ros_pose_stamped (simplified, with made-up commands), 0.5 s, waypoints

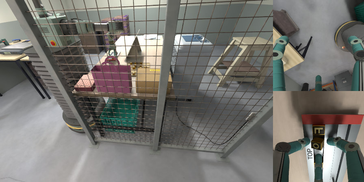R 406 -372 35, 0 0 -100, 46 89 0, 46, tips 0 -31 147, 27 15 146, -27 16 146. L 468 413 270, 0 0 -100, 0 -100 0, 142, tips 0 82 147, 71 -41 147, -71 -41 147. Base. Camera -905 -906 579, 76 16 -63, 17 -98 -5
right_pose: {position: {x: 0.4060, y: -0.3719, z: 0.0354}, orientation: {x: -0.236, y: -0.972, z: 0.002, w: 0.002}}
right_gripper: {position: 0.0461}
right_thumb: {thumb_x: 0.0000, thumb_y: -0.0313, thumb_z: 0.1466}
right_index: {index_x: 0.0267, index_y: 0.0154, index_z: 0.1465}
right_middle: {middle_x: -0.0267, middle_y: 0.0157, middle_z: 0.1464}
left_pose: {position: {x: 0.4676, y: 0.4133, z: 0.2698}, orientation: {x: -1.000, y: 0.001, z: 0.002, w: 0.001}}
left_gripper: {position: 0.1421}
left_thumb: {thumb_x: 0.0000, thumb_y: 0.0820, thumb_z: 0.1466}
left_index: {index_x: 0.0711, index_y: -0.0411, index_z: 0.1465}
left_middle: {middle_x: -0.0711, middle_y: -0.0410, middle_z: 0.1465}
base: {forward: 0.0000, left: 0.0000, turn_left: 0.000}

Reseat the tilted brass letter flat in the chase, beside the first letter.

right_pose: {position: {x: 0.4109, y: -0.3801, z: 0.0517}, orientation: {x: -0.236, y: -0.972, z: 0.002, w: 0.003}}
right_gripper: {position: 0.0460}
right_thumb: {thumb_x: 0.0000, thumb_y: -0.0318, thumb_z: 0.1471}
right_index: {index_x: 0.0260, index_y: 0.0154, index_z: 0.1466}
right_middle: {middle_x: -0.0265, middle_y: 0.0159, middle_z: 0.1465}
left_pose: {position: {x: 0.4675, y: 0.4134, z: 0.2698}, orientation: {x: -1.000, y: 0.001, z: 0.002, w: 0.000}}
base: {forward: 0.0001, left: 0.0003, turn_left: 0.000}
